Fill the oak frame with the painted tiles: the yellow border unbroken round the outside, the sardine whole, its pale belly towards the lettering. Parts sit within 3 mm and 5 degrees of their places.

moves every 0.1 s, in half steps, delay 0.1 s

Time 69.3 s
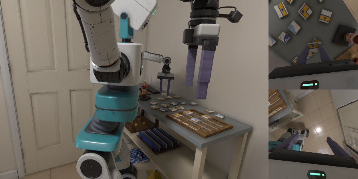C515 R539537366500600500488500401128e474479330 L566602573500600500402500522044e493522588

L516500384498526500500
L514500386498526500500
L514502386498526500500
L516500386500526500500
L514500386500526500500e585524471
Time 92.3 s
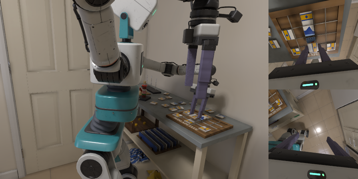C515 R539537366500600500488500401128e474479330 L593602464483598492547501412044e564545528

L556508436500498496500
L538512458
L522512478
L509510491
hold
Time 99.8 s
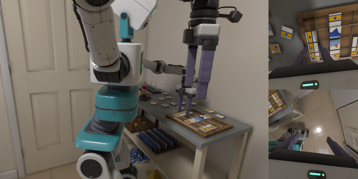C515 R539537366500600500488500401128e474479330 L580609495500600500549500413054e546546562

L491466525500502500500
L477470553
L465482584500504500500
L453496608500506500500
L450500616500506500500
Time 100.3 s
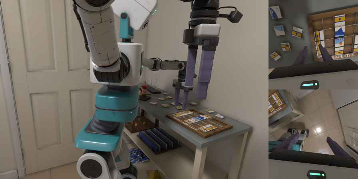C515 R539537366500600500488500401128e474479330 L575602506500600500547500412054e538541571

L452502614500506502500
L460516597500506502500
L468528574
L477526551502502500500
L487516530502502500500
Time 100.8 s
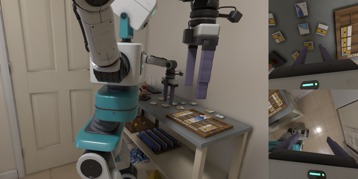C515 R539537366500600500488500401128e474479330 L563605534500600499542499409054e509530586

L495508513
hold
L500500500
hold
L500502500
L502512500
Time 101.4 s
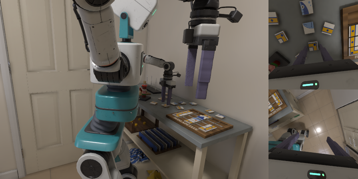C515 R539537366500600500488500401128e474479330 L561607537500600500541500409054e506528587

L502520498
L500520500
L500514500500500500486
L500508500
hold
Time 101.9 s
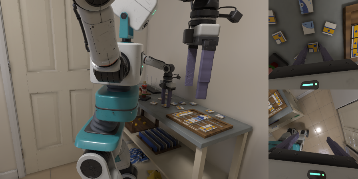C515 R539537366500600500488500401128e474479330 L561611537500600500541500409054e507529587

hold
hold
hold
L500496500
L500484500500500500494
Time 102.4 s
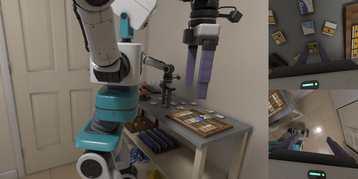C515 R539537366500600500488500401128e474479330 L561612537500600500541500409044e507529587

L504472496
L514460482
L530456463
L554470438500498502500
L570488418500496500500e606544455
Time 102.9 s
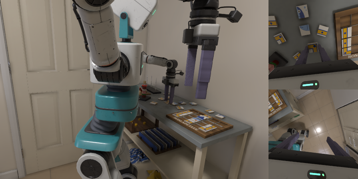C515 R539537366500600500488500401128e474479330 L566603532500600500542500409044e511531586

L577496409e610536440
L579498407500498498500
L577500407500496500500
L577502407
L579500407500498498500
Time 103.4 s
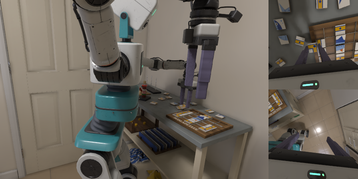C515 R539537366500600500488500401128e474479330 L588602506499600500545501411044e541541568

L579500407
L579500409498498496500
L579500409498496496500e554492400
L579500407e547484392
L577500409500498498500
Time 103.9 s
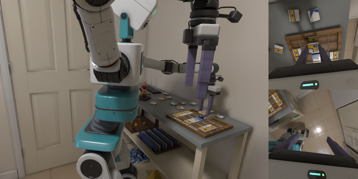C515 R539537366500600500488500401128e474479330 L610602481499600500547501412044e560543541

L568506422
L556512438500498496500
L538516460
L522514478
L509508493
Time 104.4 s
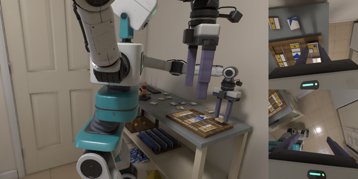C515 R539537366500600500488500401128e474479330 L625604464499600501549501413044e567539512

hold
hold
hold
L502512502
L502522502
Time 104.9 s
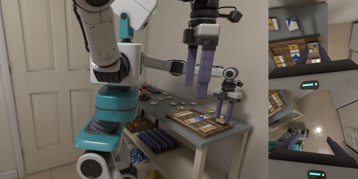C515 R539537366500600500488500401128e474479330 L626605463500600500548500412044e567540511

L502522500
L502514500500500500510
L500508500
hold
hold
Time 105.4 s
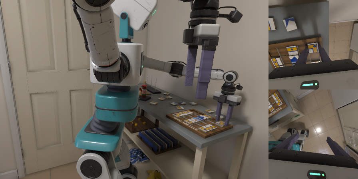C515 R539537366500600500488500401128e474479330 L626609464500600500548500413044e567542510

hold
hold
L500498500
L500486500
L500472504
L503466524
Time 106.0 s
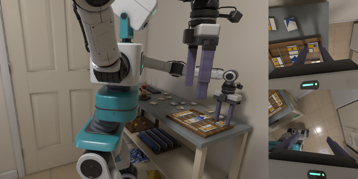C515 R539537366500600500488500401128e474479330 L626607464500600500548500412054e567541510

L507468548500504500500
L512482575500506500500
L514494597500506500500e493494571
L516500609500508500500
L518500609500508500500
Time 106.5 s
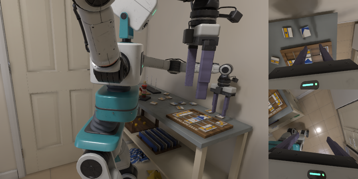C515 R539537366500600500488500401128e474479330 L629602483501600500545500410054e566539523

L517502607500508502500
L517504603500508502500
L513516589500506500500
L509528569500504500500
L507526546
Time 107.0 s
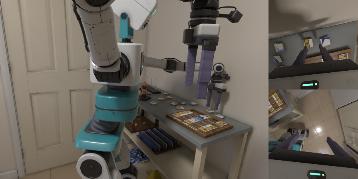C515 R539537366500600500488500401128e474479330 L632604510500600500538500408054e563539537

L505516524502502500500
L503506510
hold
hold
hold
L500512500
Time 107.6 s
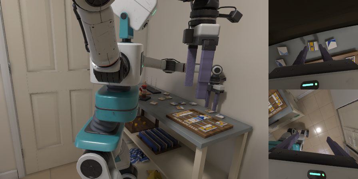C515 R539537366500600500488500401128e474479330 L633607515500600500537500407054e562540539

L500522500
L500522498
L500514498500500500486
L500508500
hold
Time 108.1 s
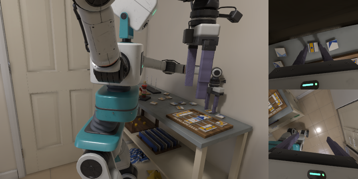C515 R539537366500600500488500401128e474479330 L633612515500600500537500407054e562542538

hold
L500498500
L500486500500500500494e500490504
L500470496500502498500e501480510
L494456481500518500500
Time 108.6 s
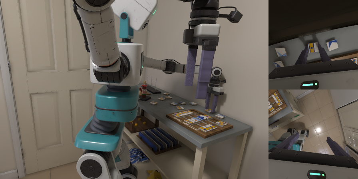C515 R539537366500600500488500401128e474479330 L633610515500600500537500407044e562541538

L488452465500538500500
L480470442500560500500
L474488424500576502500
L471498417500582502500
L471500417498584500500
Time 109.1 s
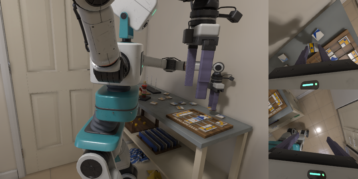C515 R539537366500600500488500401128e474479330 L628602500500600500485500401044e563538538

L471502417498584500500
L473502418500582500500e511496467
L476504428500572500500e509496469
L480508442500560500500e507498473
L486514461500542500500e504506479
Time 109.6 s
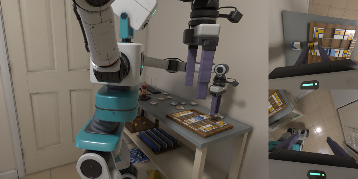C515 R539537366500600500488500401128e474479330 L621603479500600500422500438044e565538530

L494514479498524500500e503506488
L497508490e500502498
L498502498500502500500e500500500
Le500500500
L500500500
